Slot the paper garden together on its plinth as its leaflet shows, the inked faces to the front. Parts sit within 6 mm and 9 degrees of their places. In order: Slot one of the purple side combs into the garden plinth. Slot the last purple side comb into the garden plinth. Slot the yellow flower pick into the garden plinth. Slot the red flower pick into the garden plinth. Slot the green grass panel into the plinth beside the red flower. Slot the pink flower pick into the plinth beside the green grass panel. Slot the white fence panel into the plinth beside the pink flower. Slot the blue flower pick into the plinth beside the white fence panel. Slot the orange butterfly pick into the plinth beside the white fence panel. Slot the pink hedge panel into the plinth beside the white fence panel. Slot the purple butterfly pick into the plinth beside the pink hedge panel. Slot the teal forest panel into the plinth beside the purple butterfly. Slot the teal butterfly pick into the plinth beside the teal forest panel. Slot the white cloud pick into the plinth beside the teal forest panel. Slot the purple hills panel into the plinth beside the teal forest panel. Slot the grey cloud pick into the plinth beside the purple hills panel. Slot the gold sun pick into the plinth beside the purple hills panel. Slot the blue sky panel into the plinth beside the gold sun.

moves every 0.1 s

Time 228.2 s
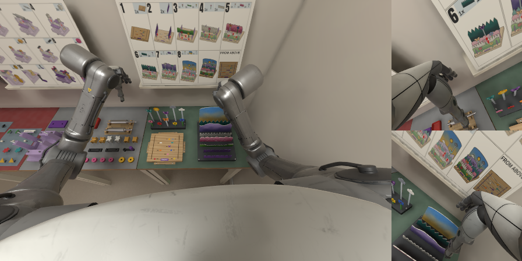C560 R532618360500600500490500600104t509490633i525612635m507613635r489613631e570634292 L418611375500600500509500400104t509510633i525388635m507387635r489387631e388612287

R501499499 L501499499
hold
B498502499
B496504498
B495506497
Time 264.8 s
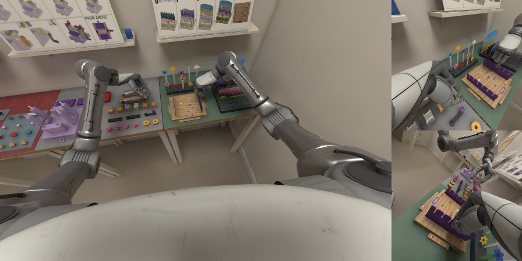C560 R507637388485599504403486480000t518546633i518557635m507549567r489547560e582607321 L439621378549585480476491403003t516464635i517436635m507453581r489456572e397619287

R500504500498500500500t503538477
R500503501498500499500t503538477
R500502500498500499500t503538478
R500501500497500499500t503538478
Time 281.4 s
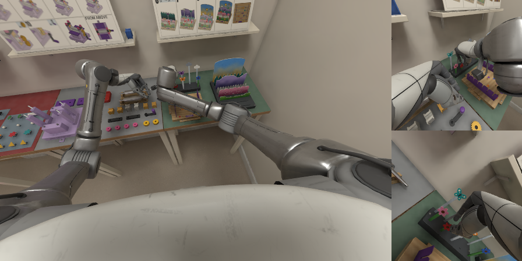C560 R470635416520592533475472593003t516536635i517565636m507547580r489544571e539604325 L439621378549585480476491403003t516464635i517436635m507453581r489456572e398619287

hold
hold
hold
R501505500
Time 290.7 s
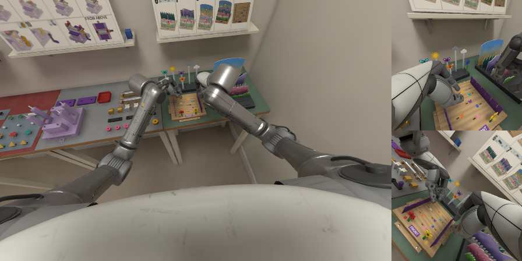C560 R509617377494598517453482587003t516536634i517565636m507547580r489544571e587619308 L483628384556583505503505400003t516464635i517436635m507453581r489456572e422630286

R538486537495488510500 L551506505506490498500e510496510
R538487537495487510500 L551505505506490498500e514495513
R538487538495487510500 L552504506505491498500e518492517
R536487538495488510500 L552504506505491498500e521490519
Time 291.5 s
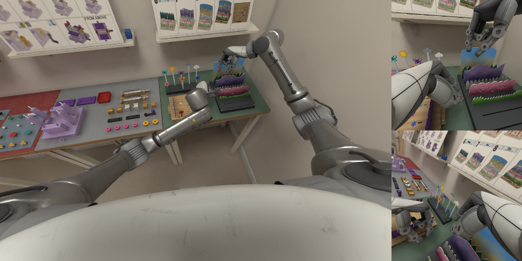C560 R536607405467594497431478569003t516536634i517565636m507547580r489544571e605598316 L527634391555577531530517406003t516464635i517436635m507453581r489456572e440624297

L523514503
L512510501
L503505499
hold
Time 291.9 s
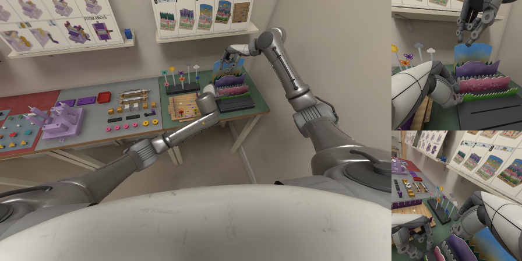C560 R538607407465594496431477569003t516536634i517565636m507547580r489544571e605597317 L534639392555577533531518407003t516464635i517436635m507453581r489456572e447624297

L499499499
hold
hold
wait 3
R498499499 L498498499
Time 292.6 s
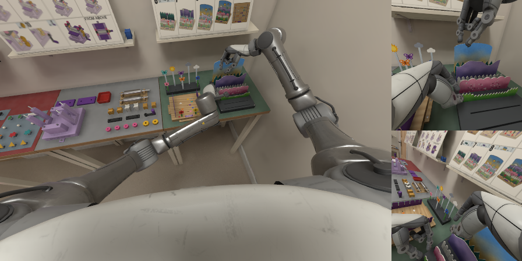C560 R538607407465594496431477569003t516536634i517565636m507547580r489544571e605597317 L534639392555577533532518407003t516464635i517436635m507453581r489456572e447624297

hold
hold
L499499499
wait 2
L502503500
L506508501
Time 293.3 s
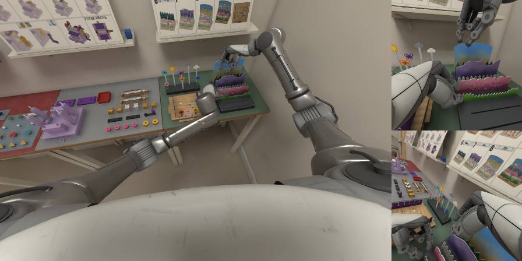C560 R538607407465594496431477569003t516536634i517565636m507547580r489544571e605597317 L534639392555577533532518407003t516464635i517436635m507453581r489456572e447624297

L508510501e508497503
L508509500e504495506
L504506499e502496505
L500502499
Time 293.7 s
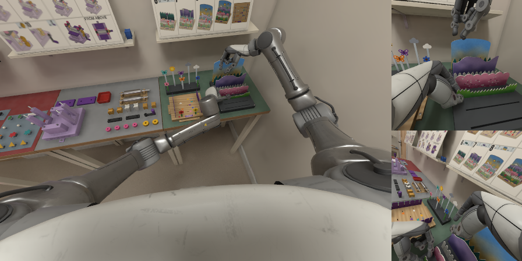C560 R537607407465594496431477569003t516536634i517565636m507547580r489544571e605597317 L537644393554577533532518407003t516464635i517436635m507453581r489456572e449623298

hold
hold
Lt500497500i500501500
Lt501493500i501505500
hold
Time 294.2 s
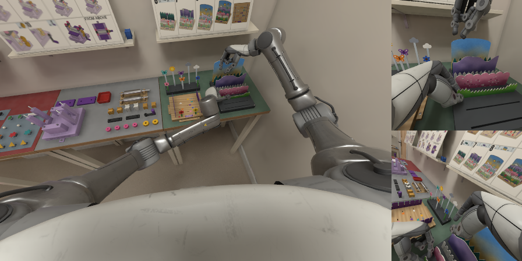C560 R537607407465594496431477569003t516536634i517565636m507547580r489544571e605597317 L537644393555577533532518407000t517461635i517437636m507453581r489456572e449623298

Lt501494500i501505500
Lt501495500i500505500
Lt501493498i501506498
Lt503477489i504522489m500500497r500500497
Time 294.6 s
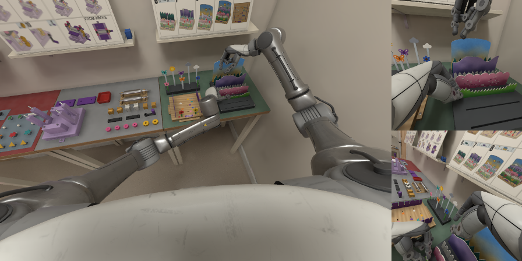C560 R537607407465594496431477569003t516536634i517565636m507547580r489544571e605597317 L537644393555577533531518407000t517457635i518442636m507453581r489456572e449623298

Lt505462479i508535478
L499498499t506458474i509539473m500500496r500500497
L499494499t506458475i509539474m500500497r500500497
L499490499t506459475m500500497r500500497
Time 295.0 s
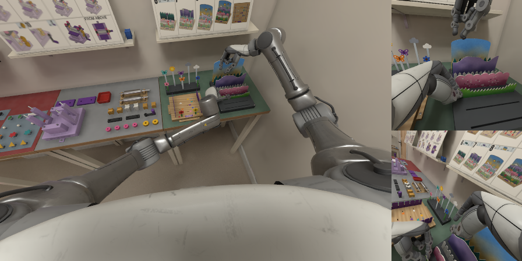C560 R537607407465594496431477569003t516536634i517565636m507547580r489544571e605597317 L537643393555577533531518407000t518454634i518443635m507453576r489456568e449623298

L499485500t505459475i509539473m500500497r500500497
L499481499t505460475m500500497r500499497
L498470498t505460476i509540473m500500497r500499497
L494462497t505460476m500500497r500499497e496491512
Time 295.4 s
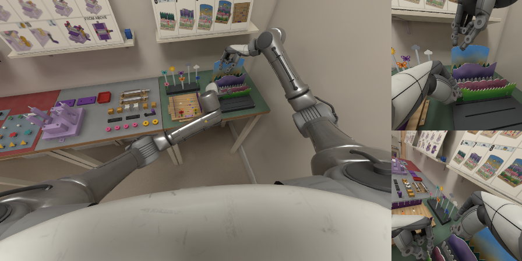C560 R537607407465594496431477569003t516536634i517565636m507547580r489544571e605597317 L537634393555577533531518407000t518454633i518443635m507453572r489455564e449621300

L482461493t505461476m500500497r500499497e483493511
L467466487499500500500t505461476m500500497e464492511
L455476482499500499500t505461477m500499498r500499498e457498501
L449486480t505461477m500499498
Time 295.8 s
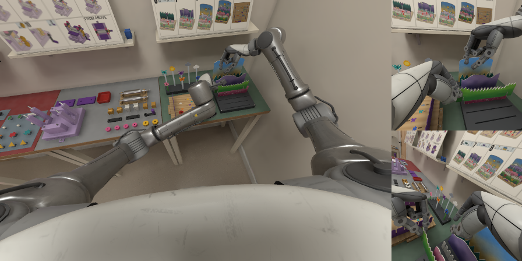C560 R537607407465594496431477569003t516536634i517565636m507547580r489544571e605597317 L525620388555577533532517407000t518454633i518443635m507452569r489454560e436619302

L447495479t505461477
L447500479499500500500t505461476
L447504479t505461476e453506477
L446507480499501500500t505461477
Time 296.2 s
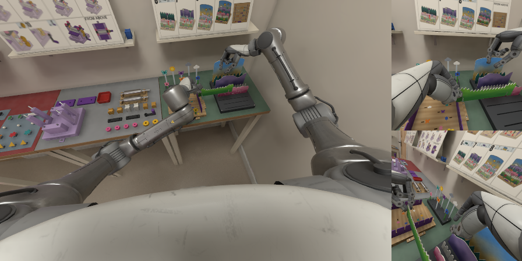C560 R538607407465594496431477569003t516536634i517565636m507547580r489544571e605597317 L502620380555577533532517407000t518454633i518443635m507452568r489454560e417624293

L446508480t505461477
L447508479t504461476e454499469
L448507479499500500500t504461476
L452506481t504461476i509541472
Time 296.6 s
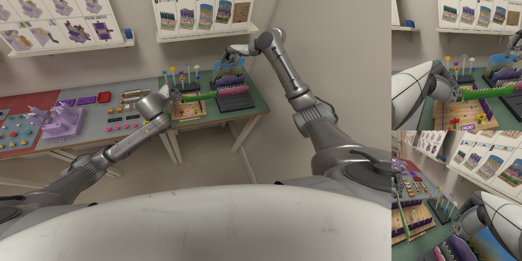C560 R538607407465594496431477569003t516536634i517565636m507547580r489544571e606597317 L480623372556577532532516406000t518454633i518443635m507452568r489454560e397624279

L462505485t504461476
R499499499 L474504490499501500500t504461477
L487502495t504461477
Lt504461477
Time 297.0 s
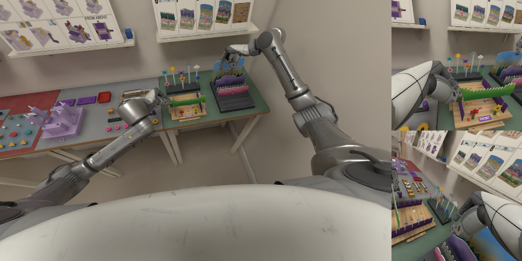C560 R538607407465594496431477569003t516536634i517565636m507547580r489544571e606597318 L468625367556577531531515406000t518454633i518443635m507452568r489454560e387622271

Lt504461477
L500499499t504461477
Lt504461477
Lt504461477
Lt504461477
Lt504461477
Lt504461477
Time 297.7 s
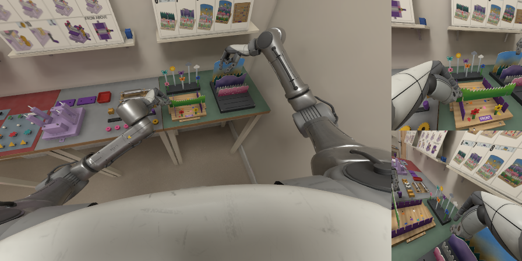C560 R538607407465594496431477569003t516536634i517565636m507547580r489544571e605597318 L468625367556577530531515406000t518454633i518443635m507452568r489454560e387622271

L501500499t504461477
Lt504461477
Lt504461477
Lt504461477
Lt504461477
L500501497t504461477
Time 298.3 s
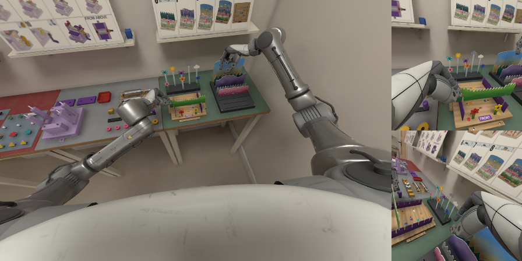C560 R538607407465594496431477569003t516536634i517565636m507547580r489544571e605597317 L468625367556577530531515406000t518454633i518443635m507452568r489454560e387622271

L501507494t504461477e498501495
L501509493501500500500t504461477
L500505495t504461477
Lt503461477
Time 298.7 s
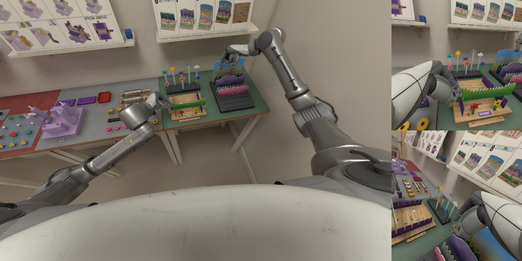C560 R538607407465594496431477569003t516536634i517565636m507547580r489544571e606597318 L468628365556577531531516406000t518454633i518443635m507452568r489454560e387623268

Lt503462477
Lt503462477
Lt503462477
Lt503462477
Lt503462477
L500500499501500501500t503462477i509541471
L500502499t503462477
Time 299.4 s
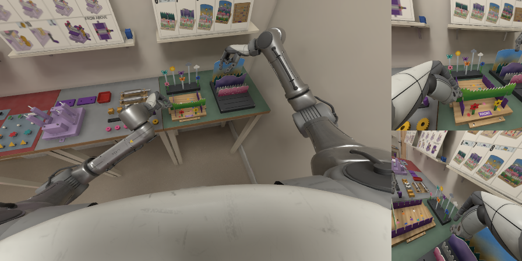C560 R538607407465594496431477569003t516536634i517565636m507547580r489544571e605597318 L468628365555577532531517406000t518454633i518443635m507452568r489454560e387623268

L500503499501500501500t503462477
L500504499t503462478
L500507498501500500500t503462478
L500510498t503462478
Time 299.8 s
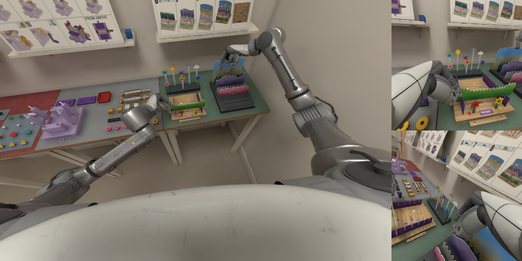C560 R538607407465594496431477569003t516536634i517565636m507547580r489544571e605597317 L468631365555577532530518406000t518454633i518443635m507452568r489454560e388624266

L499512499t503462478
L499512499t503462477
L499511499501500499500t503462477
L500509499t503462478
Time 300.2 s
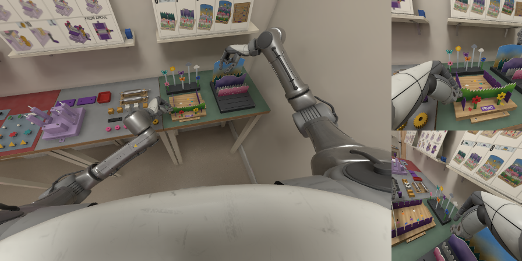C560 R538607407465594496431477569003t516536634i517565636m507547580r489544571e605597318 L468636365555577533530518406000t518454633i518443635m507452568r489454560e389626263

Lt503462478
Lt503462478
Lt503462477
Lt503462477
Lt503462478
Lt503462478i509542471
L499501499t503462478
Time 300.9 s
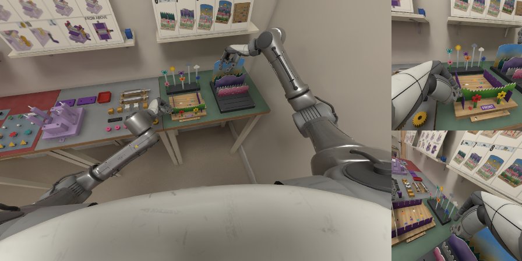C560 R538607407465594496431477569003t516536634i517565636m507547580r489544571e605597318 L468637365555576533531518407000t518454633i518443635m507452568r489454560e390627262

L499504499t503462478
L500506499t503462478
L500507499t503462478
L499506499t503462478
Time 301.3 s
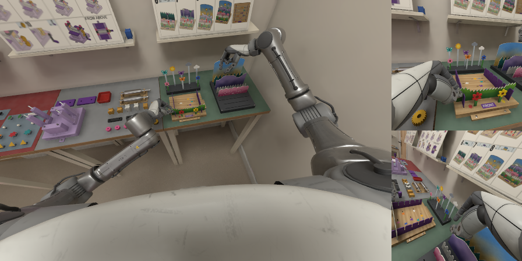C560 R538607407465594496431477569003t516536634i517565636m507547580r489544571e605597318 L468640366555577533531518407000t518454633i518443635m507452568r489454560e390628261

Lt503462478
L500500499t503462478
Lt502462478
Lt502462478
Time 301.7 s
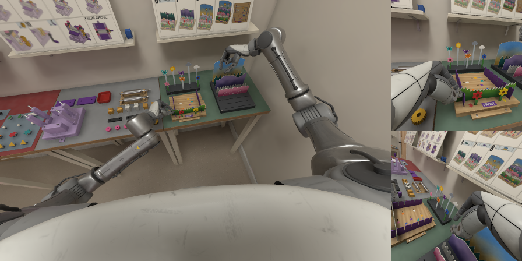C560 R538607407465594496431477569003t516536634i517565636m507547580r489544571e605597318 L468640366555576533531518407000t518454633i518443635m507452568r489454560e390628261

Lt501476489i505528486
Lt500496498i501505498
Lt500500499i500499500
Lt500500499
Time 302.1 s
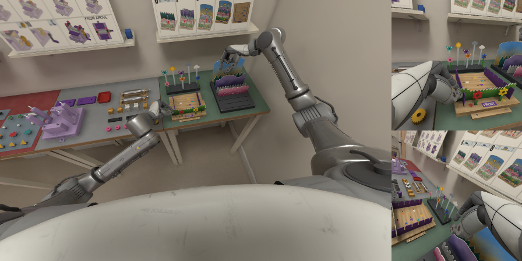C560 R538607407465594496431477569003t516536634i517565636m507547580r489544571e605597318 L468640366555576533531518407000t518456634i518441635m507452568r489454560e390628261

Li500499500
Lt500499500
Lt499503500i499496499
Lt499507500i499494499m500500502r500502505
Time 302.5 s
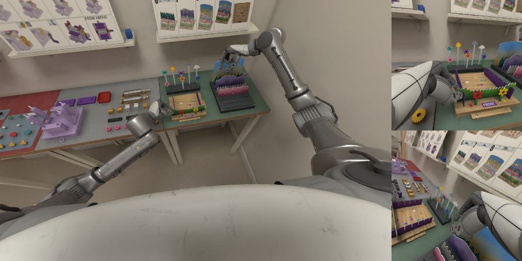C560 R538607407465594496431477569003t516536634i517565636m507547580r489544571e605597318 L468640366555576533531518407000t517457633i518439635m507452568r489454560e390628261

Lt499508501i499494500m500501508r500503507
Lt499505501i499497501m500501506r500502508
R496500499 L498497498t500501501i500500501m500503505r500501506
R488504499501503499500 L494490497m500501504r500500504
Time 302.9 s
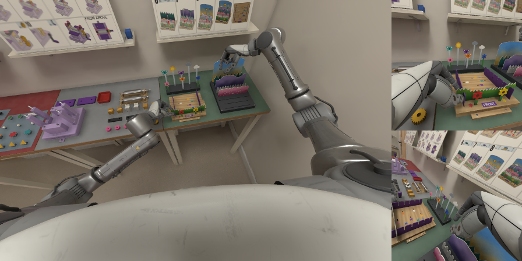C560 R537607407465594496431477569003t516536634i517565636m507547580r489544571e605597318 L468640365555576533531518407004t516464634i517434635m507453575r489457569e390628261

R477508500502506498500 L487484497499501500500e482486506
R465513500503508497500 L480482499497505501500r500500501e469474511
R456517501504510497500e469522501 L474482502496509502500m499499502r500500501e459462514
R452517501505512497500 L470485506494512502500
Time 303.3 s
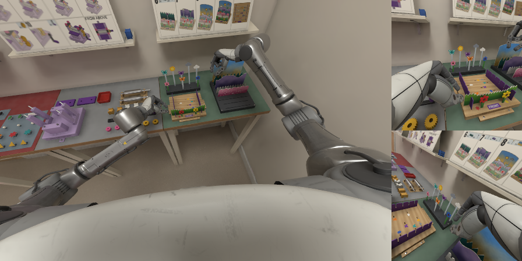C560 R524613409469595503438477575003t516536634i517565636m507547580r489544571e597603318 L460634365556578526524515404003t516463635i517435636m507454578r489457571e378618264

R451516501505512497500 L470486512492515503500m500499502
R450513501505512497500 L472485518492516503500
R449510502505513497500 L474485522492516503500m500500501
R449507502505513497500 L476485526492515504500
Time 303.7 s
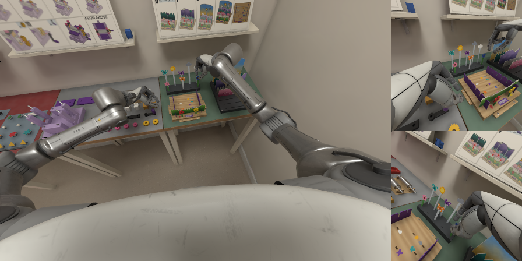C560 R503619410474596514452475584003t516536634i517565636m507547580r489544571e579612319 L449629371556583504501505400003t516463635i517435636m507453580r489457571e363592275

R449505501505512496500 L478485528492515504500
R448503501506512496500 L480485528493514503500
R449502501505512497500e454495507 L483486524494512503500
R451504501505512497500e466484514 L488490517496509502500
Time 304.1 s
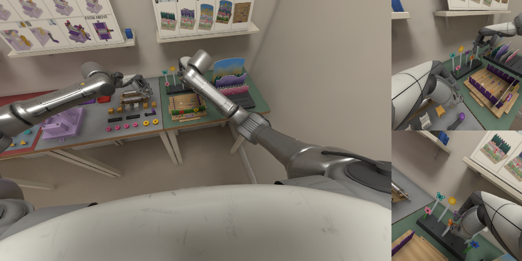C560 R481621412483596524466471590003t516536634i517565636m507547580r489544571e558613320 L440624382552584484481494402003t516463635i517435636m507453580r489457571e362571289

R454507501505511497500e471479516 L494493510498506502500
R458511502505511497500e465483510 L498495504
R465512501504509498500e461490502
R474511500503507499500e467494498 L501499499
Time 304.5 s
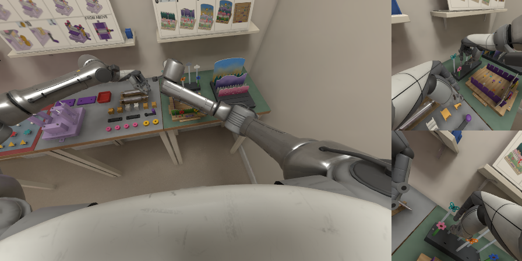C560 R463625414491594532479467592003t516536634i517565636m507547580r489544571e544606324 L438622385549585480476491403003t516463635i517435636m507453580r489457571e364568293

R485508500502504499500 L502499499500500500500
R495503500
R500501499
hold
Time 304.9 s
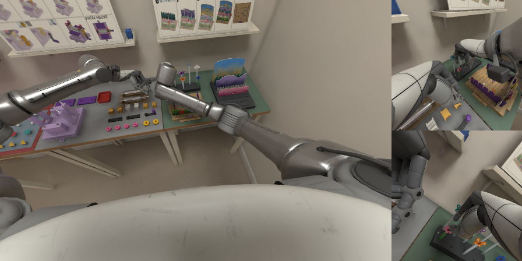C560 R459628414494594534482466592003t516536634i517565636m507547580r489544571e539606324 L439622385549585480476491403003t516463635i517435636m507453580r489457571e364568293

hold
hold
hold
hold
R503498499500501500500 L502499499
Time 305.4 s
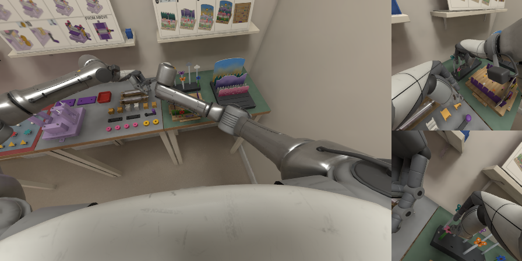C560 R459628414494594534482466592003t516536634i517565636m507547580r489544571e539606324 L439622385549585480476491403003t516463635i517435636m507453580r489457571e364568293

R504498499
hold
hold
R501500499
